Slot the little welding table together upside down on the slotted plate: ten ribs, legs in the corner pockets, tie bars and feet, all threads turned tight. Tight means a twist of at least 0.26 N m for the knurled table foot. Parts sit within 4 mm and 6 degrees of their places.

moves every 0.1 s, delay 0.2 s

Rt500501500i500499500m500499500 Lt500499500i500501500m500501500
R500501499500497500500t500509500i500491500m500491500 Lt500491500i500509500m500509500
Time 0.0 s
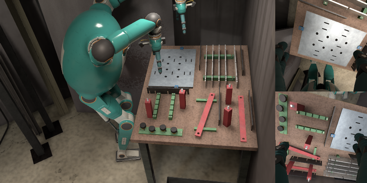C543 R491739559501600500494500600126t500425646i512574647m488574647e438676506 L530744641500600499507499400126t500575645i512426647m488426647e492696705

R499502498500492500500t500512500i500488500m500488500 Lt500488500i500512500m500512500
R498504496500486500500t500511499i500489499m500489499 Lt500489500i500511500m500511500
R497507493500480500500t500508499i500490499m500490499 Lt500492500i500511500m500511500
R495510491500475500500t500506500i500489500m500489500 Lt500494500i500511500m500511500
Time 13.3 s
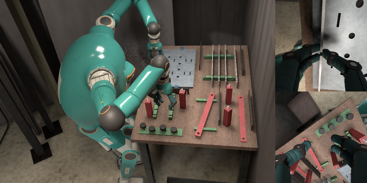C543 R494747490501600500427501569039t500471646i512527647m488527647e446697432 L486797630495600501598505480000t500509645i512492647m488492647e463712695

L500497500t500503500i500497500m500497500
L500489500
L502481500i500497500m500497500
L511476498t500502501e501486497
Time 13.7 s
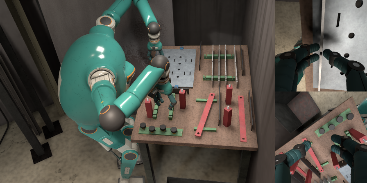C543 R494747490501600500427501569039t500471646i512527647m488527647e446697432 L486796630495600500598505480006t500512644i512489646m488489646e463712695

L523476496500499499500t500502501m500498500
L536479494
L546484492500500498500t500501500
L551488491t500501500
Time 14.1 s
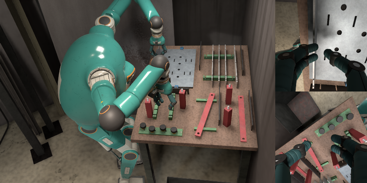C543 R494747490501600500427501569039t500471646i512527647m488527647e446696432 L493786629496600500598504481011t500514645i512486646m488486646e463707694

L552491491500500498500e527500481
L552493491e527500479
L552496491500500498500
L552499491500500498500
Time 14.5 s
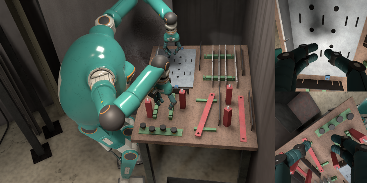C543 R494747490501600500427501569039t500471646i512527647m488527647e446696433 L515780624498600500598502481012t500515645i512486646m488486646e474707686

L552499492499500498500
L552501492499500498500
L552504492500500497500
L552507492
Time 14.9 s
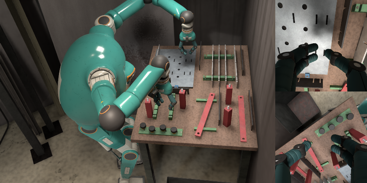C543 R494747490501600500427501569039t500471646i512527647m488527647e446696433 L538779620499600499598500481012t500515645i512486646m488486646e486710675

L550509492500500498500
L546513493500499497500
L540517494
L527518496500500498500
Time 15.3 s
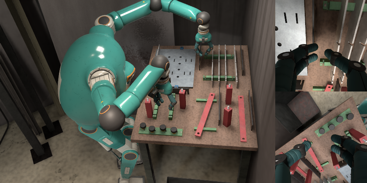C543 R494747490501600500427501569039t500471646i512527647m488527647e446696433 L560782615502600499598498481012t500515645i512486646m488486646e496715659

L514516498500500498500
L506510500
hold
hold
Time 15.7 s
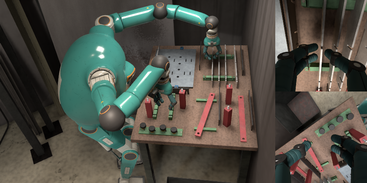C543 R494747490501600500427501569039t500471646i512527647m488527647e446696432 L570789613504600498598496481012t500515645i512486646m488486646e501722647

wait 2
L500504500500501500500
L501509500
L501512500
L501512500
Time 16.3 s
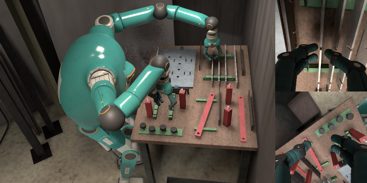C543 R494747490501600500427501569039t500471646i512527647m488527647e446696432 L571790613505600498598495481012t500515645i512486646m488486646e501723646

L500511500
L500509499
L500505500
hold
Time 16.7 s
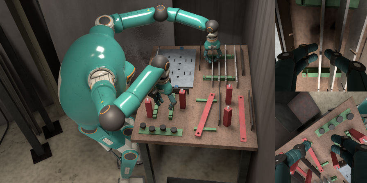C543 R494747490501600500427501569039t500471646i512527647m488527647e446696432 L571795613505600498598495481012t500515645i512486646m488486646e501725645

hold
Lt500496500i500504500m500504500
hold
Lt500495500i500504500m500504500
